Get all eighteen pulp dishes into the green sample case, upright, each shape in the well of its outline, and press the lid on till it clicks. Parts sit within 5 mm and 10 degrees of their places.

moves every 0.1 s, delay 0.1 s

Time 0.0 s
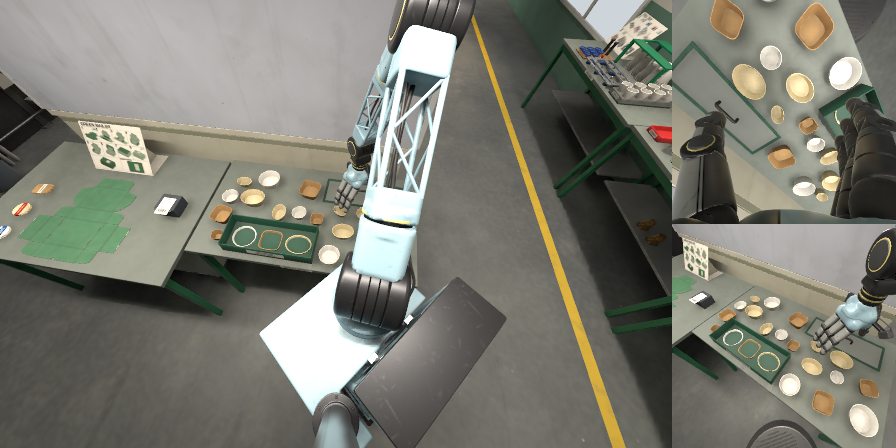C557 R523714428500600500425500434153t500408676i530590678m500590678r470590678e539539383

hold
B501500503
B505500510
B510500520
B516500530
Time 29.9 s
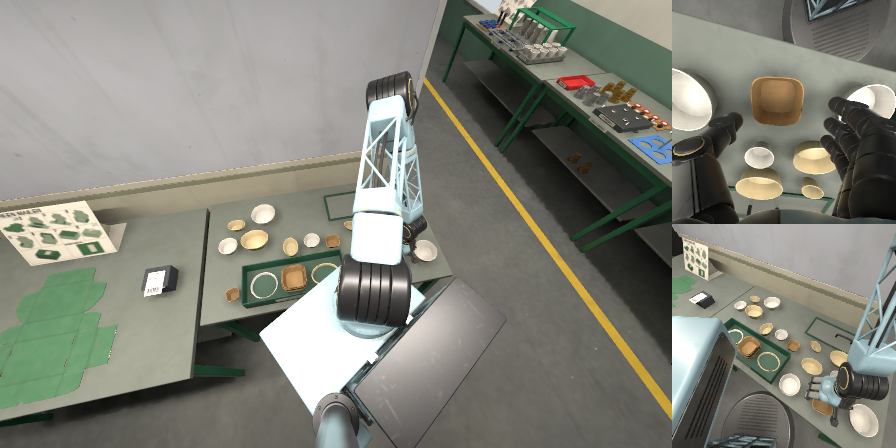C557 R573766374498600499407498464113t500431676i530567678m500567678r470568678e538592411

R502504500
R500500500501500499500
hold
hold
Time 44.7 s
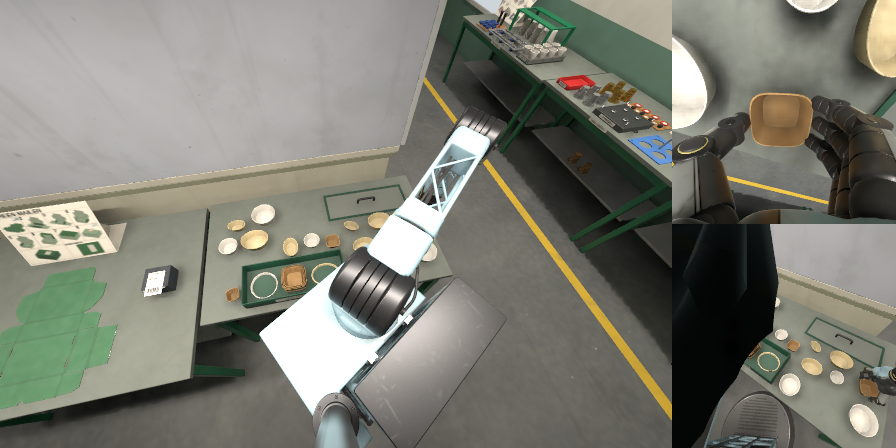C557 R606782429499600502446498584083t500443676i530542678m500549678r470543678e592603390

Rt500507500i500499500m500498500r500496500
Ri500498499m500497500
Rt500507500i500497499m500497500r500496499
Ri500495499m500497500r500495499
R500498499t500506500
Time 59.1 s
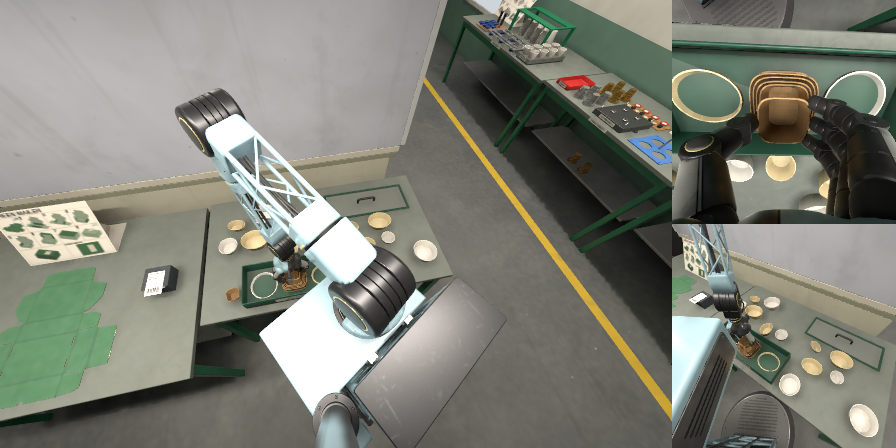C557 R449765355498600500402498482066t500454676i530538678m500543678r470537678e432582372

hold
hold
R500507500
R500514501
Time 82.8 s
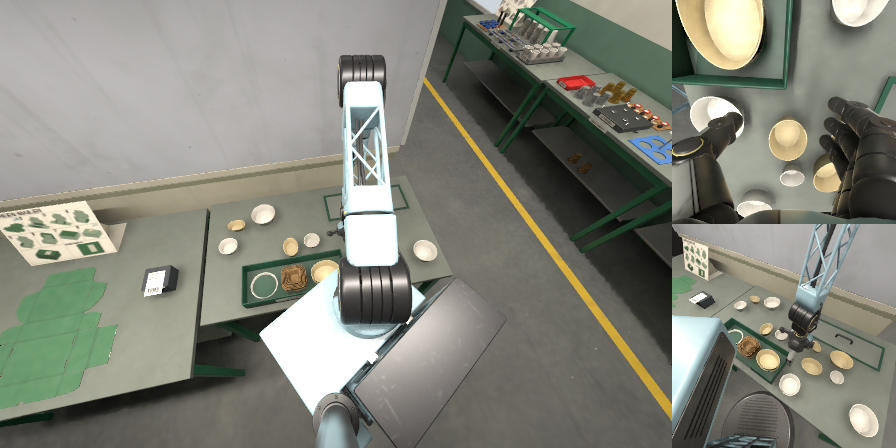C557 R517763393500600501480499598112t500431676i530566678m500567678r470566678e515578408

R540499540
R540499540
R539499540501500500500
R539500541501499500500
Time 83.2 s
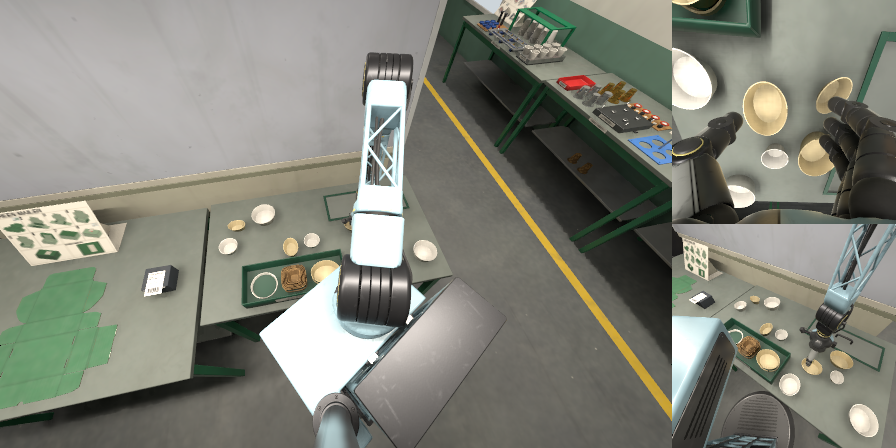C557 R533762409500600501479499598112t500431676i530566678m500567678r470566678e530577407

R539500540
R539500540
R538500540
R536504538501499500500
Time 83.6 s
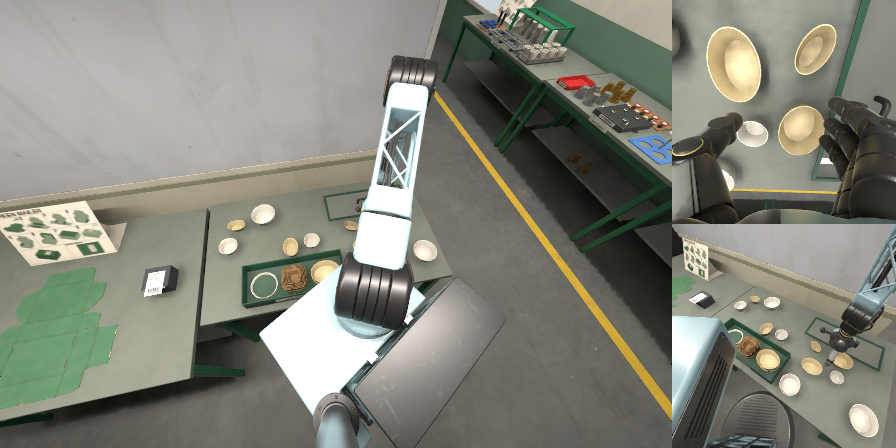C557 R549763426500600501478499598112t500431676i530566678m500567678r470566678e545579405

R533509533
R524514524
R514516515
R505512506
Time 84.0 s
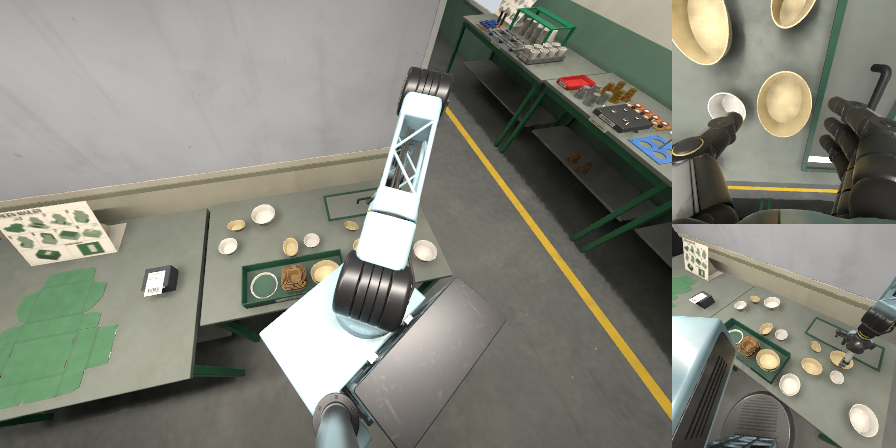C557 R561767438499600501477499597112t500431676i530566678m500567678r470566678e555585404

hold
hold
hold
R500500500
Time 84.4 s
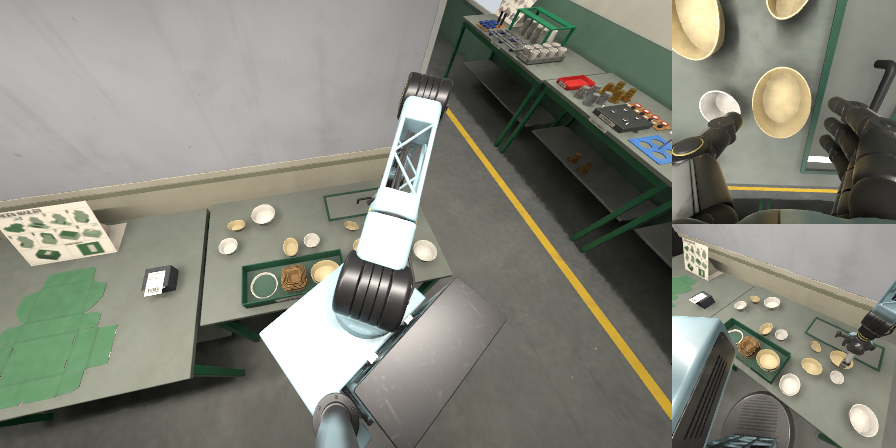C557 R562769439499600502478498597112t500431676i530566678m500567678r470566678e556588405

hold
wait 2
R499510500500501500500
R498519501499502500500
R498524501499502500500
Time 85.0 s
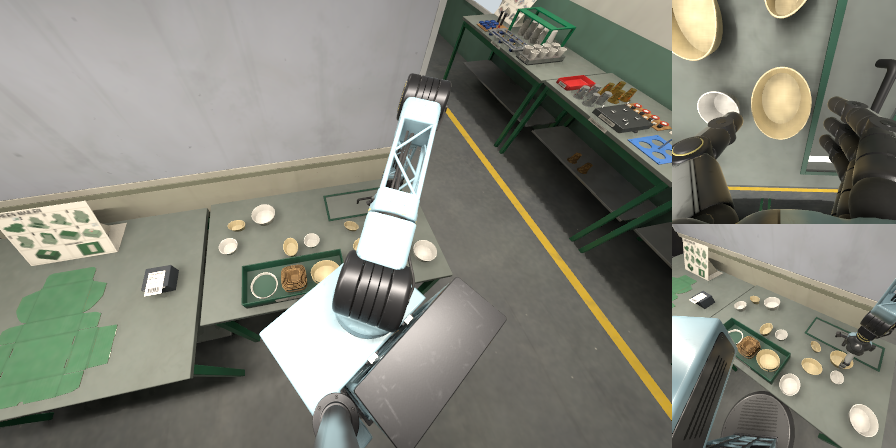C557 R562771439499600502478498598112t500431676i530566678m500567678r470566678e556589405

R498521501
R499517499501501500500
R499512499
R500506500
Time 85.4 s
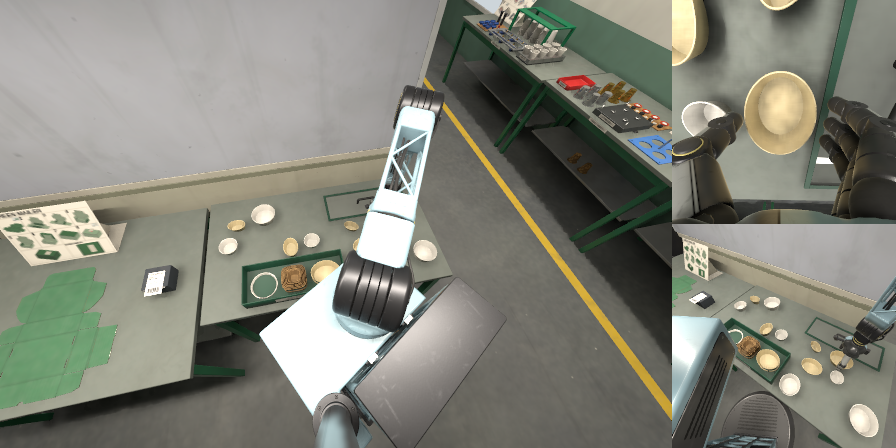C557 R561779439499600501480499598112t500431676i530566678m500567678r470566678e556598407

hold
hold
hold
Rt500504500i500497500m500497500r500497500
Rt500505500i500496500m500496500r500496500
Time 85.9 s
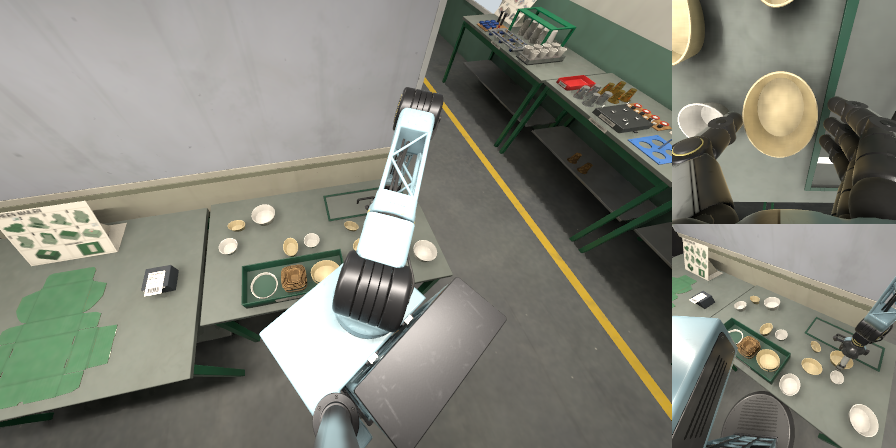C557 R561780439499600501480498598112t500431676i530566678m500567678r470566678e556599408

Ri500496500m500495500r500496500
Rt500504500i500495500m500495500r500496500
Ri500495500m500495500r500496500
Ri500495500m500495500r500496500
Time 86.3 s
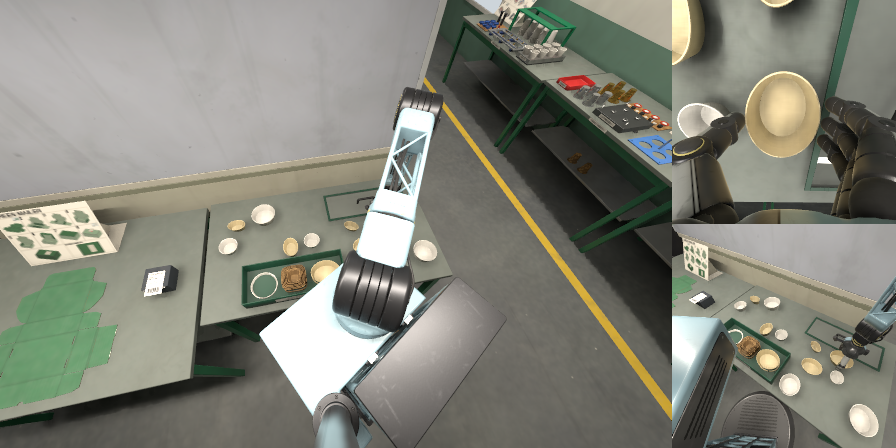C557 R561780439499600501480498598103t500435676i530562678m500562678r470562678e556599408

Rt500503500i500495500m500495500r500495500
Rt500501500i500495500m500501500r500495500
Rt500499500i500495500m500501500r500495500
Ri500495500r500495500
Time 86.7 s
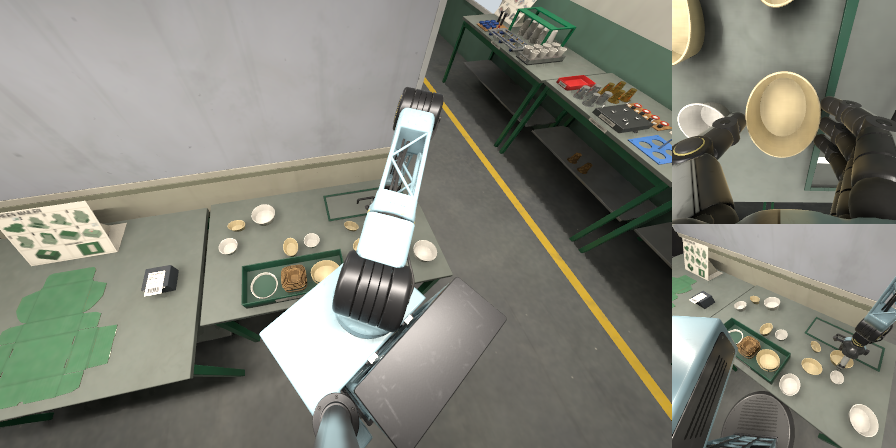C557 R561780439499600501480498598099t500437675i530556678m500559678r470557678e556599408

Ri500500499r500495500
Ri500501500r500495500
Rr500495500
Rt500505500i500499500m500499500r500500499
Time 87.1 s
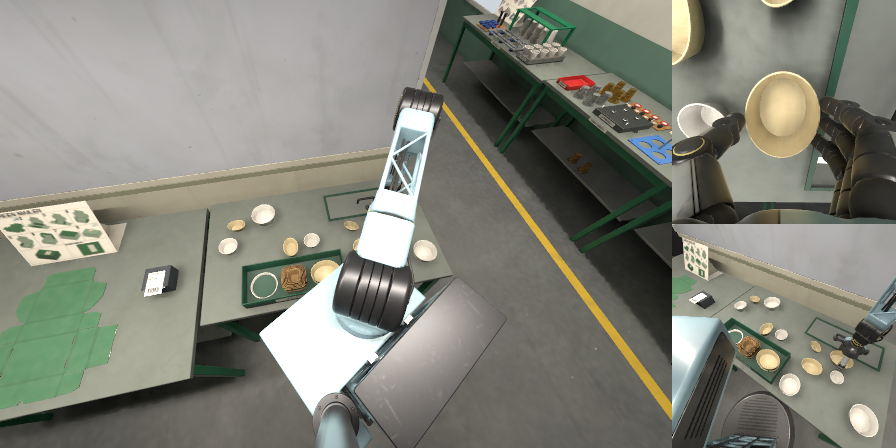C557 R561780439499600501480498598102t500435676i530555678m500560678r470551678e556599408

Rt500509501i500496500m500498500r500499500
Rt500511501i500495500m500497500r500498500
Rt500508500r500496500
Rt500507500i500495500m500496500r500494500
hold
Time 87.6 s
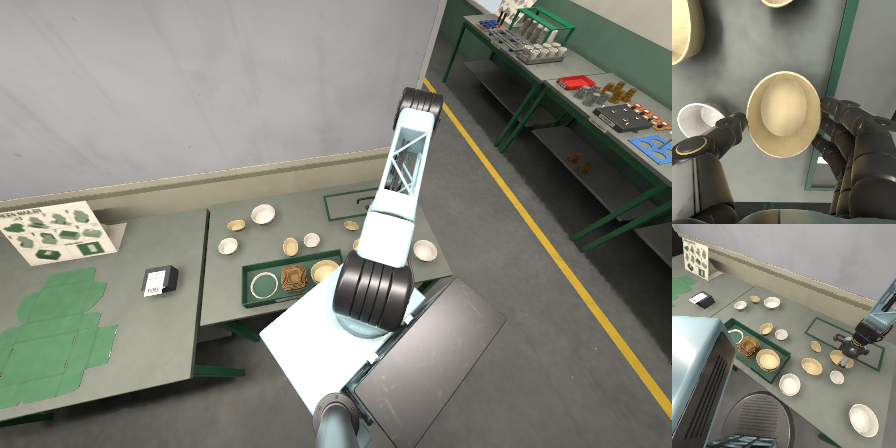C557 R561780439499600501480498598096t500439676i530554678m500558678r470551678e556599408

Ri500495500
hold
R500494500
R500483500
R499469499
R497458496
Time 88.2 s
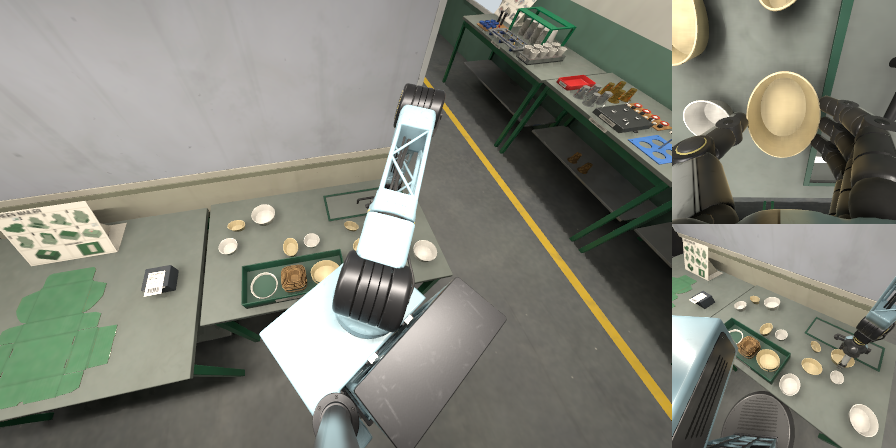C557 R561776439499600502480498598096t500439676i530553678m500558678r470551678e556597407

R491455490
R481459480
R470470469
R463484462
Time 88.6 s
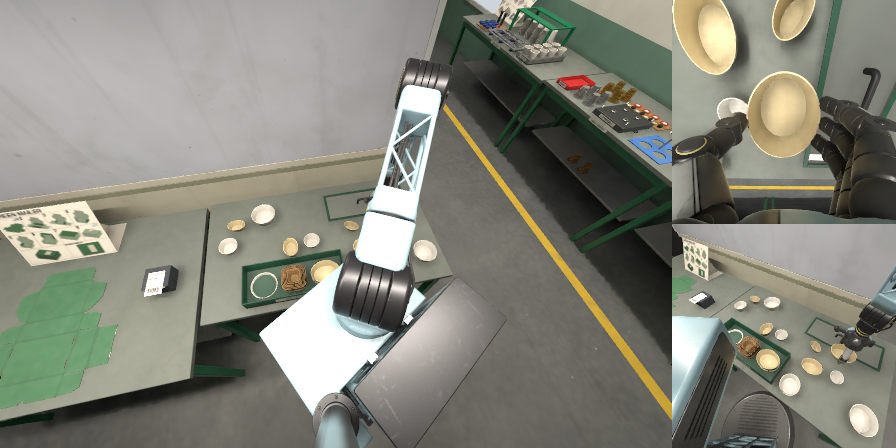C557 R556759434499600502480498598095t500439676i530553678m500558678r470551678e552580403

R460495458
R460500457
R460500458
R460501457
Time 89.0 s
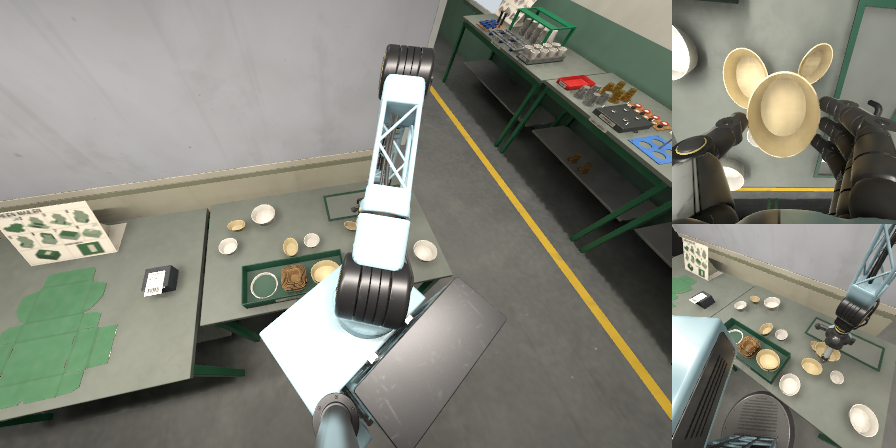C557 R540757417500600502481498598095t500439676i530553678m500558678r470551678e540572403

R459500457499500500500
R460500457
R460500458
R460501458499500500500e463505503
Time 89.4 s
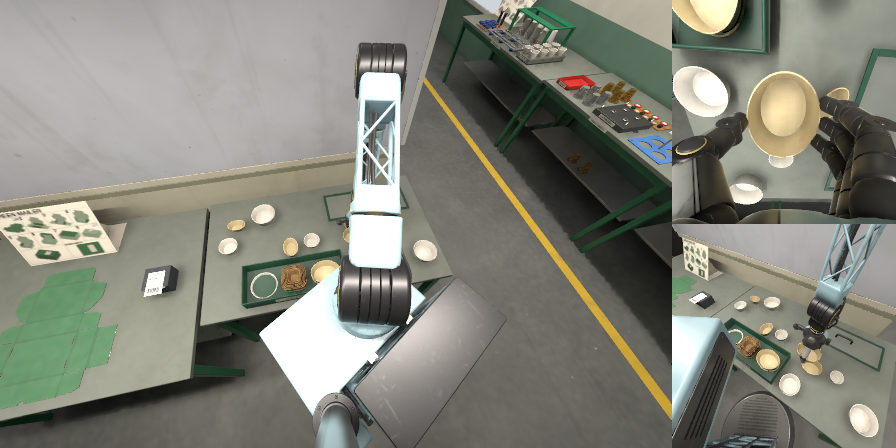C557 R524757400500600502481498598095t500439676i530553678m500558678r470551678e525571405

R459500458e462505502
R460500457e461507501
R459500457e459509500
R460500457e459510499
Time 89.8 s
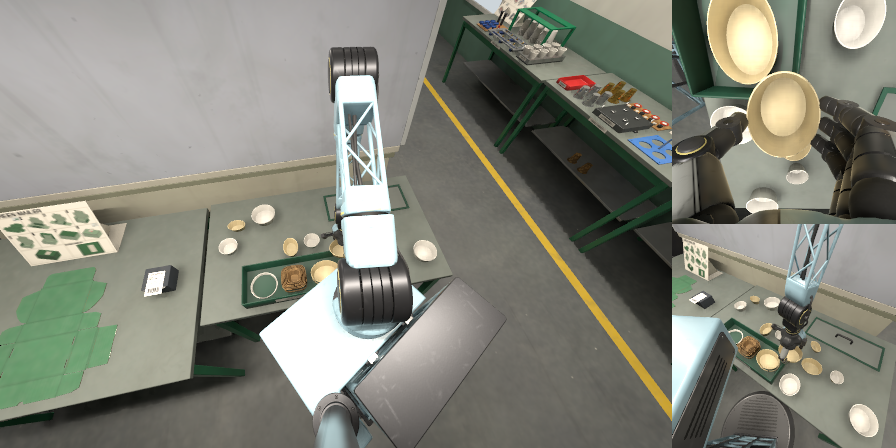C557 R507757382500600501481499598095t500439676i530553678m500558678r470551678e509573406

R461502459
R463506461499501500500
R470511469
R480517479
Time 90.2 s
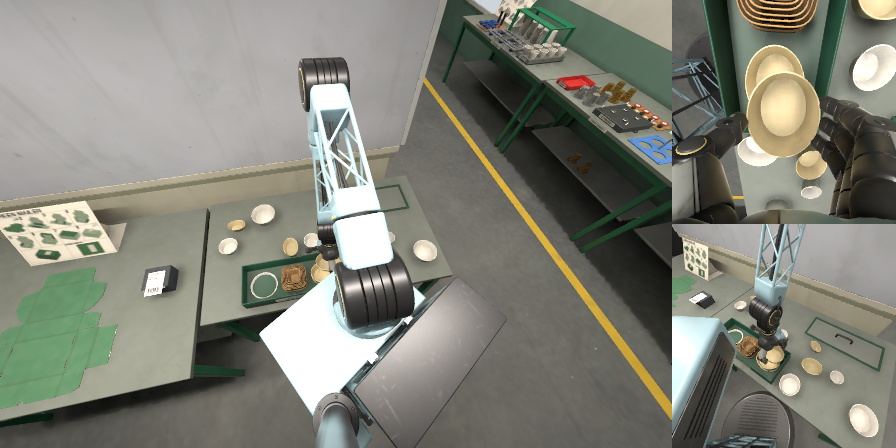C557 R492758366500600501482499598095t500439676i530553678m500558678r470551678e492579405

R490516489
R497509496
R499502500
hold
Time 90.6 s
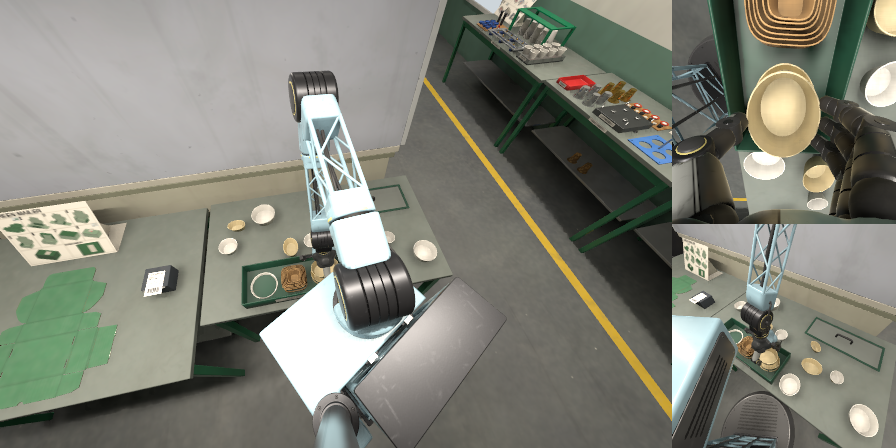C557 R488763362500600500482500598095t500439676i530553678m500558678r470551678e485587406

hold
hold
R500510501501500500500
R500520501
R500524501501499501500
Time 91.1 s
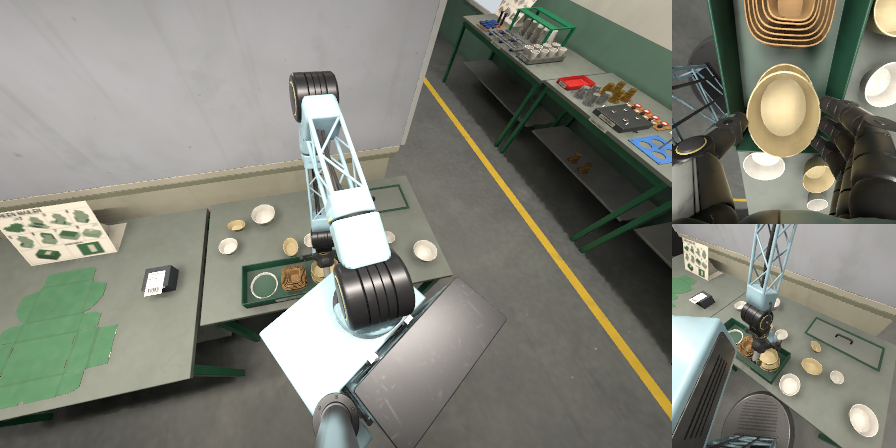C557 R488764362500600501482499598095t500439676i530553678m500558678r470551678e485588407

R500520501
R500515500501500500500
R500510499
R499505500
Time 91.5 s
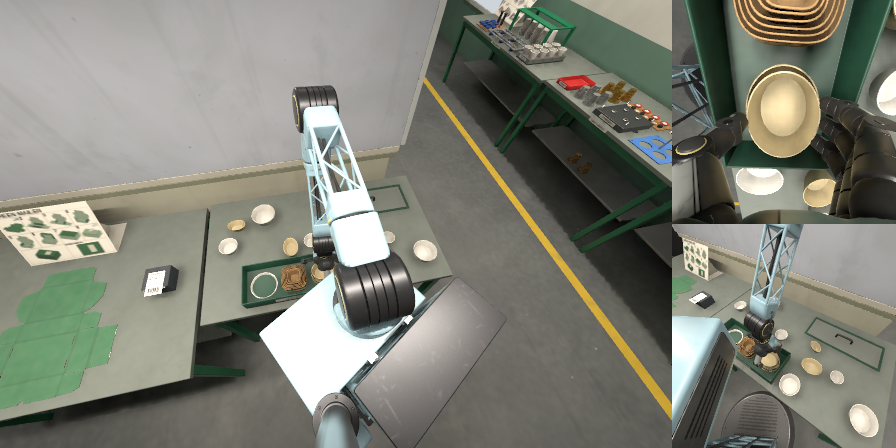C557 R488773363500600502481498598095t500439676i530553678m500558678r470551678e484598409

hold
hold
hold
Rt500494499i500505500m500505500r500505500
